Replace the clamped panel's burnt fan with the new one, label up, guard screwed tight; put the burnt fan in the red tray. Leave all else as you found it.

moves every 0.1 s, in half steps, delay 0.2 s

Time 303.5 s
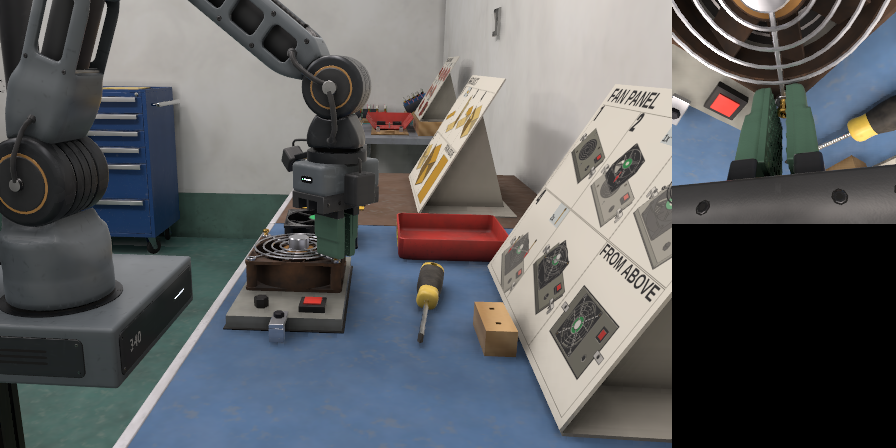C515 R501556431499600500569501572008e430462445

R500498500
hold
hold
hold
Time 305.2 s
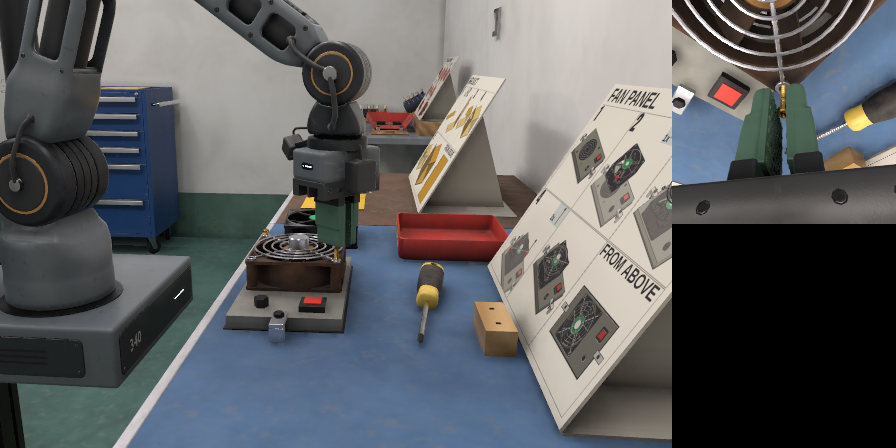C515 R501552431499600500569500572008e429461445

R501488502
R501488502
R500488500
R500488500
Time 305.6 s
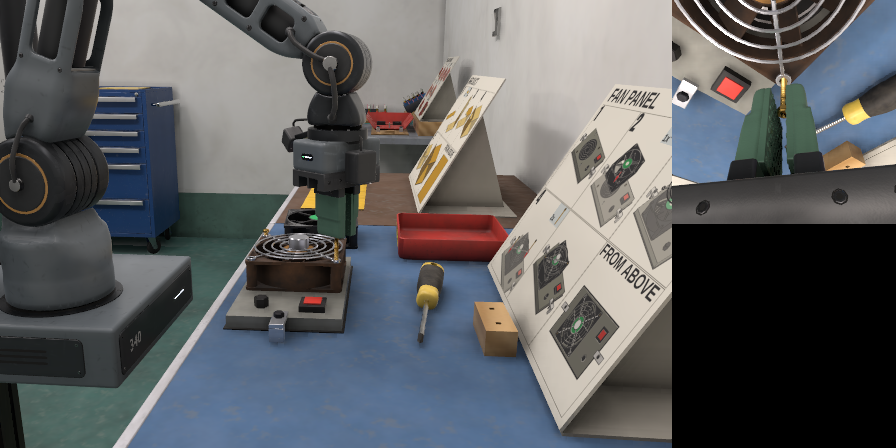C515 R501549431499600500569501572008e427461446

R500488500
R500490500
R500490500
R500490500
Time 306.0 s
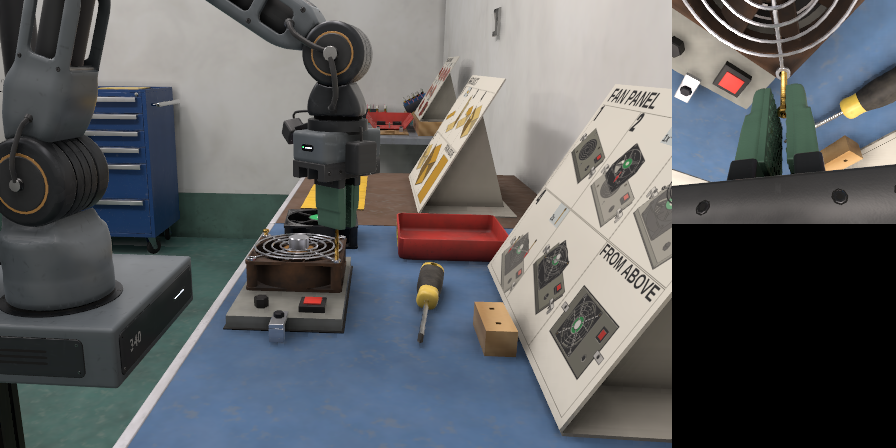C515 R501547431499600500569501572008e426460446

R500490500
R499492498
hold
R500500500
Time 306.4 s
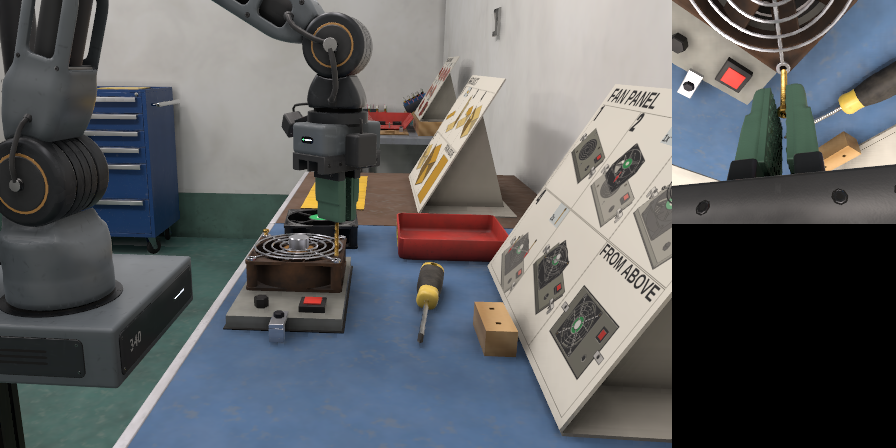C515 R501545431499600500569501572008e425460446

hold
hold
R510498494500506500500
R522494485500512500500
R535496474500518500500
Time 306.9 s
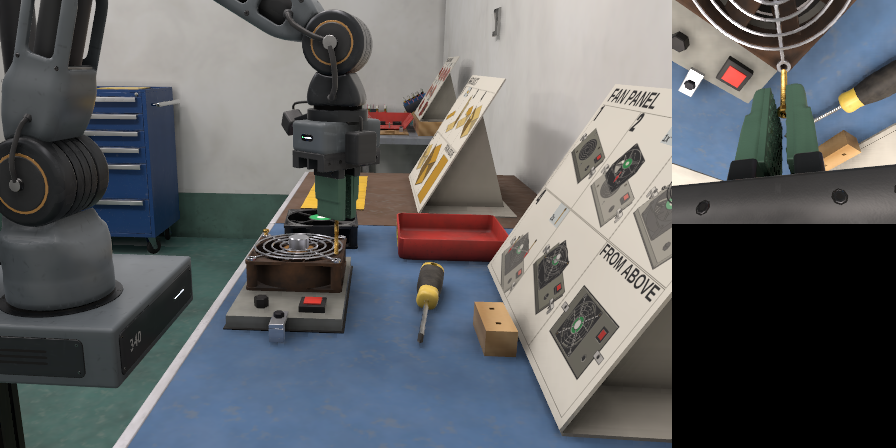C515 R501544431499600500570501572008e425460446

R545498468500524500500
R550504464500526500500
R552506463500526500500
R554508462500526500500
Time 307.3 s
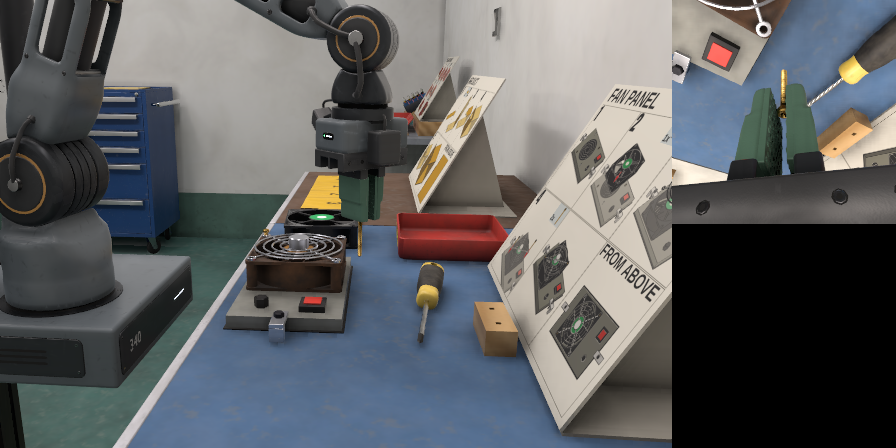C515 R509544425499600500580501560008e432462444

R556510461499528498500
R552510463499528498500
R550506464499526498500
R550508462500526500500
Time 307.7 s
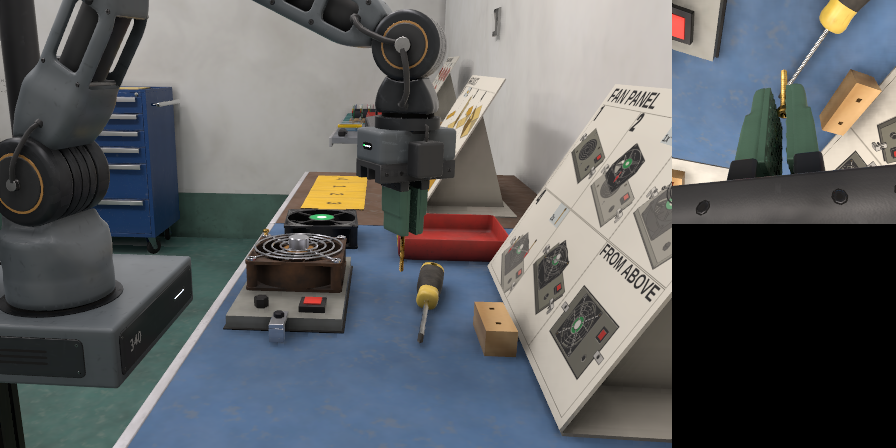C515 R521546417499600501590500543008e443468439

R550510462500526500500
R551508465500526500500
R550506468499526498500
R547512467499522498500
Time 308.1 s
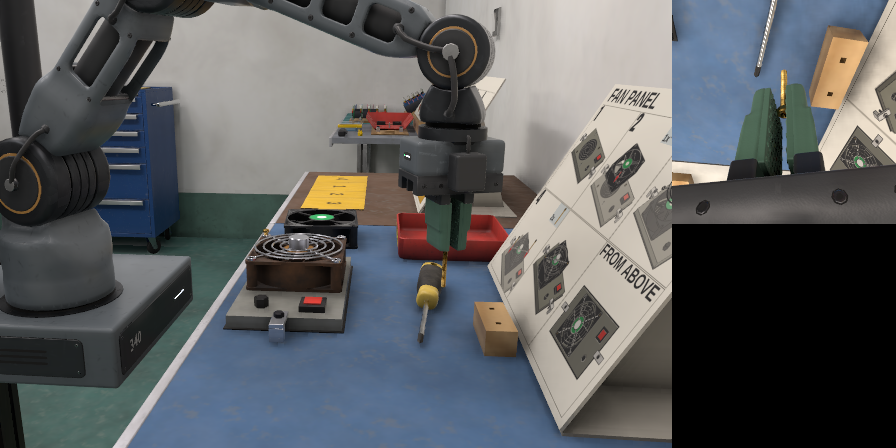C515 R532547409499600501597501525008e453475435

R544518468500514500500
R535520474500506500500
R523518482
R510510492
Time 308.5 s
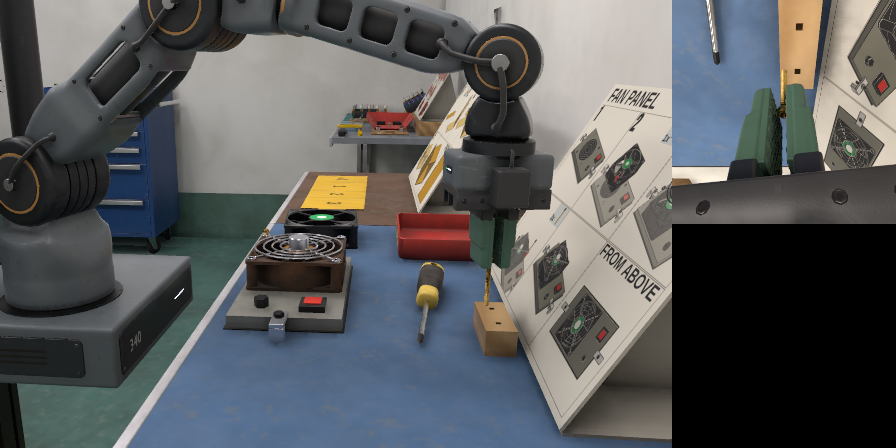C515 R542550402499600501599501511008e462485430

hold
hold
hold
hold
R500502500
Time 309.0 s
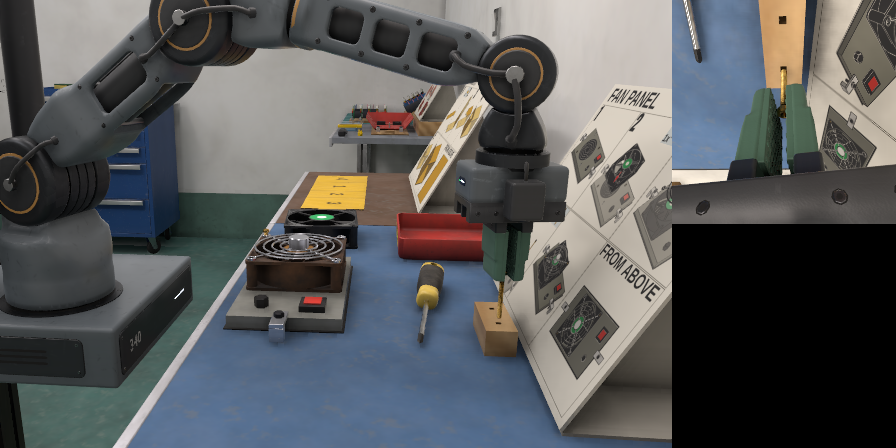C515 R544552400500600501599500511008e465489428

R500504500
R500506500
hold
R499504498
hold
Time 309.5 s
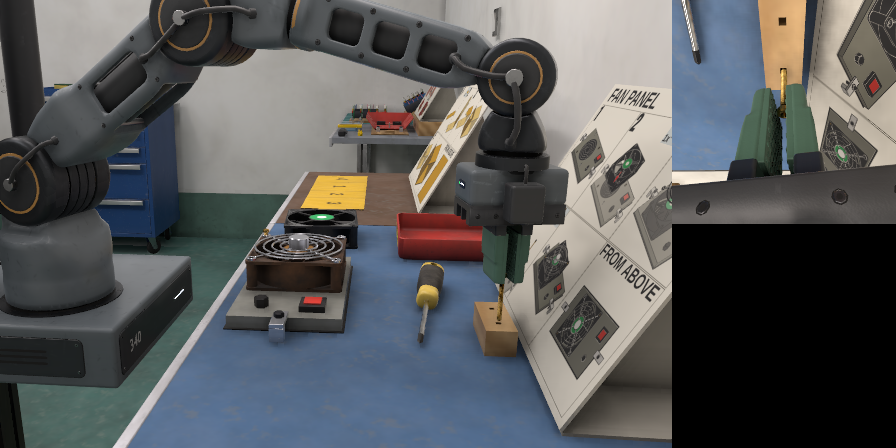C515 R544553400500600501599500511008e465489428

hold
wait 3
R500502500
hold
R500502500
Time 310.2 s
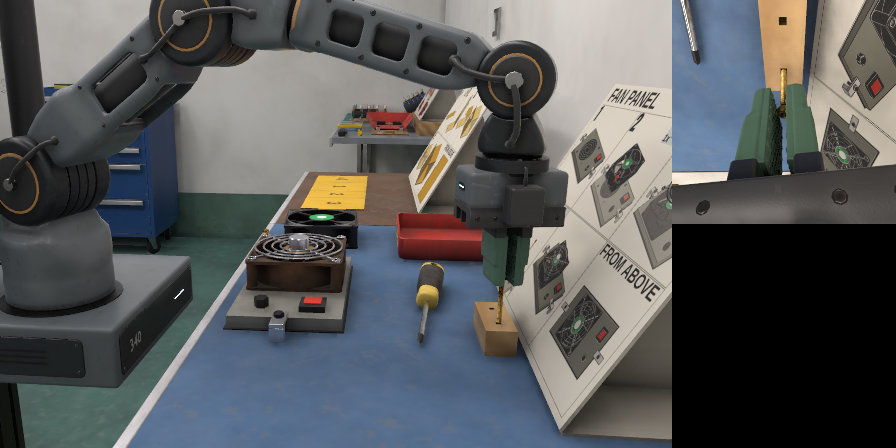C515 R544553400500600501599500511008e465489428

R500502500
hold
R500502500
R498502501
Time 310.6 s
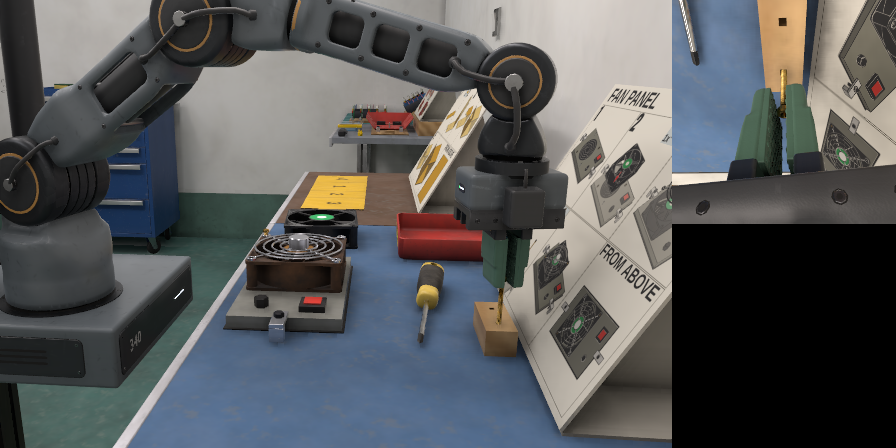C515 R544554400500600501599500511008e465489428

R497504499
R499502498
R502504499
R503506501
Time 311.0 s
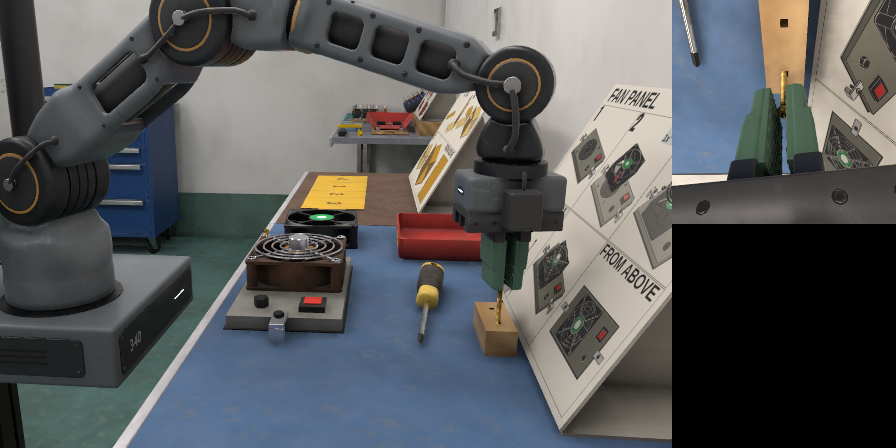C515 R543554400500600501599500511008e465489428

R501508502
R498506501
R499506498
R499506498
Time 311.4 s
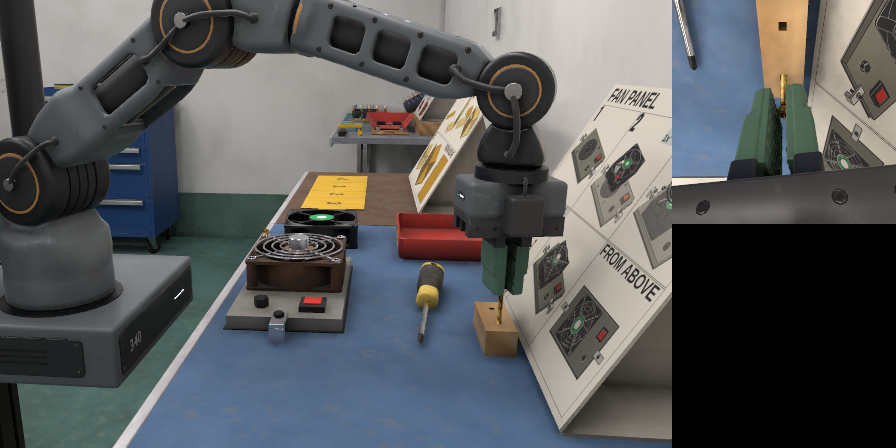C515 R544556400499600501599500511008e466489428

R500506500
R501506502
hold
R500504500
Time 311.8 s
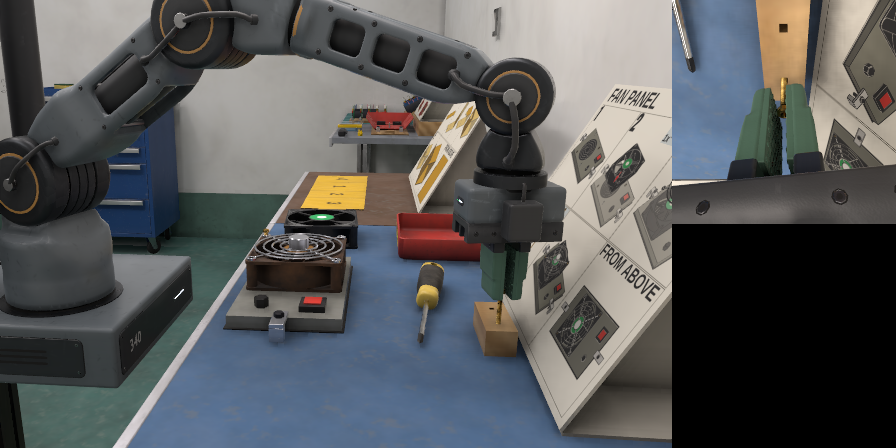C515 R544557400500600501599500511008e466490428

R498504501
R498504501
R498502501
R500502500
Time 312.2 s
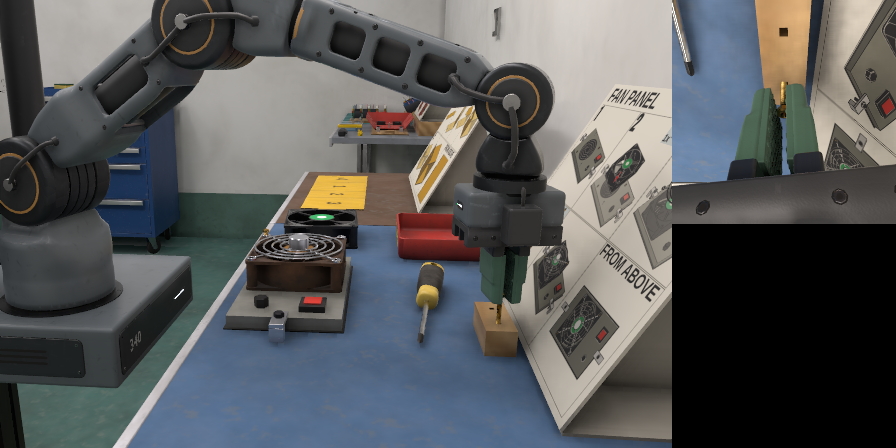C515 R543558400500600501599500511008e466490428

hold
R500502500
R498504501
R500506500
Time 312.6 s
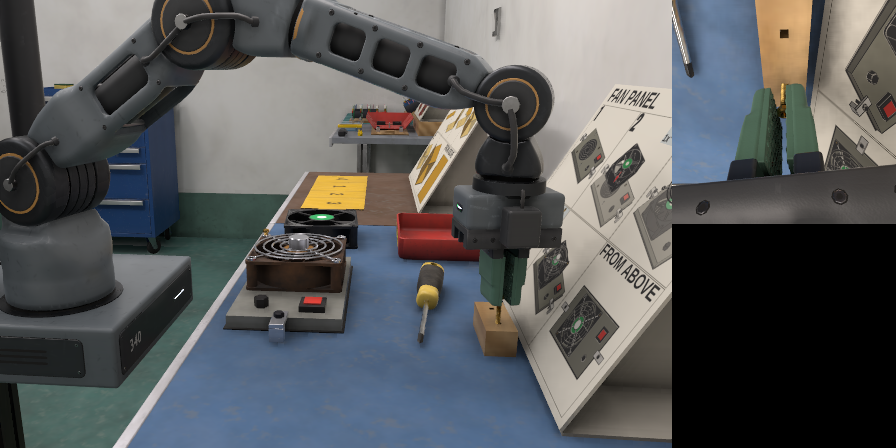C515 R543558400500600501599500511008e466490428

R500506500
R502504499
hold
R501504497
R499506498
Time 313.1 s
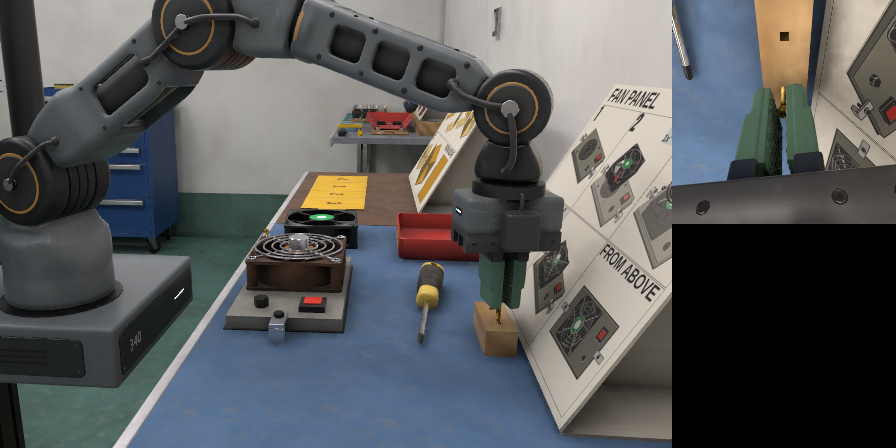C515 R543559400500600501599500511008e466490428

R500508500
R500500500
hold
hold
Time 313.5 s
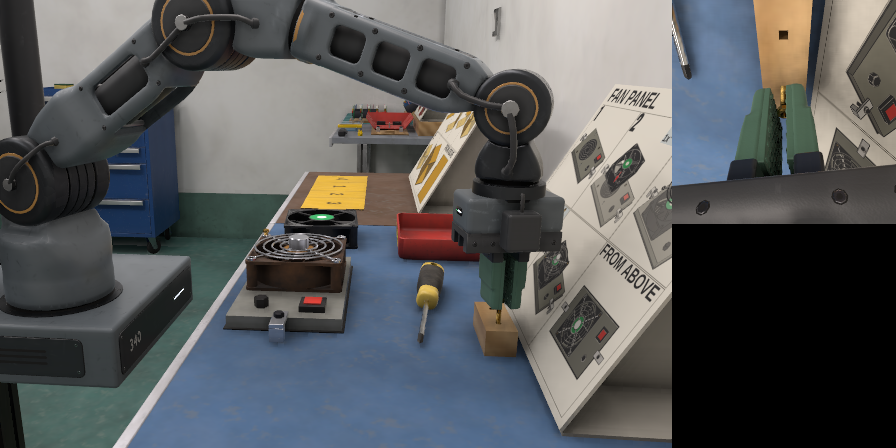C515 R544559400500600501599500511008e466490428

hold
hold
hold
R500500500500500500511
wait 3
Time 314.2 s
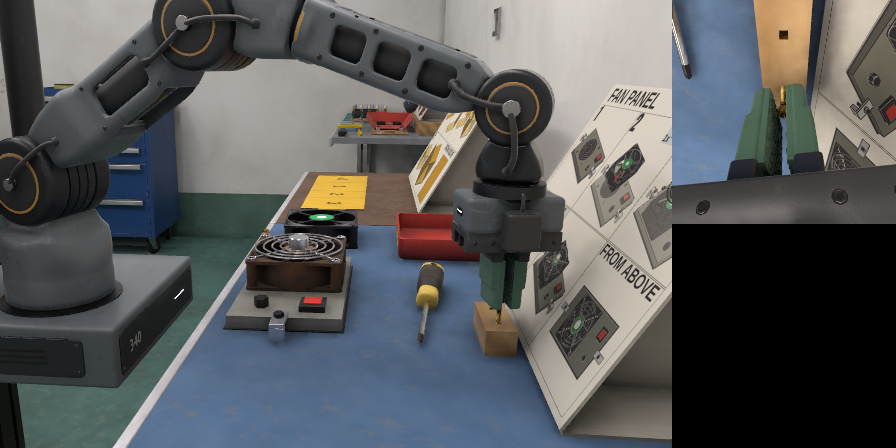C515 R544559400500600501599500511008e466490428

hold
hold
hold
R500484500
